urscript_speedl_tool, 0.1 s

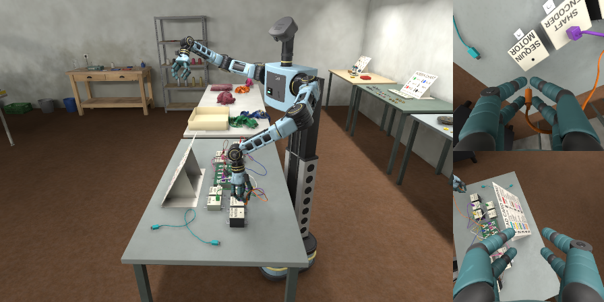R -291 294 1697, -21 83 -52, -92 0 38, 40, tips 19 -28 131, 19 28 131, -19 28 131, -19 -28 131. L 59 730 1045, 14 98 -15, 66 2 75, 3, tips 19 9 131, 19 -10 131, -19 -12 132, -19 12 132. Base. Camera 888, -1 43 90, 100 2 0

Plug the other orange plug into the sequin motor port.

speedl(in_tool([-0.002, 0.005, 0.001, 0.00, 0.00, 0.00]), a=5) # right
rq_move(163) # right
set_thumb([0.000, 0.000, 0.000]) # right
set_index([0.000, 0.000, 0.000]) # right
set_middle([0.000, 0.000, 0.000]) # right
set_ring([0.000, 0.000, 0.000]) # right
speedl(in_tool([0.117, 0.019, 0.023, 0.03, -0.04, 0.20]), a=5) # left
rq_move(247) # left
set_thumb([0.000, 0.000, 0.000]) # left
set_index([0.000, 0.000, 0.000]) # left
set_middle([0.000, 0.011, -0.005]) # left
set_ring([0.000, 0.000, 0.000]) # left
set_base([0.000, 0.000, 0.00])
